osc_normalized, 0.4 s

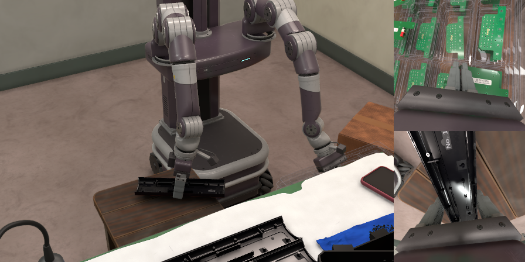R 469 -372 465, -9 -15 -99, 84 -54 1, 71. L 617 171 352, 58 19 -79, -3 -96 -26, 7. Camera 1667 -945 1547, -74 39 -55, 48 88 -2

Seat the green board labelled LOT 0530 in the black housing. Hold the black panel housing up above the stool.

[-0.009, 0.068, -0.062, -0.001, -0.008, -0.261, -0.30, 0.000, 0.000, 0.000, 0.000, 0.000, 0.000, 1.00]
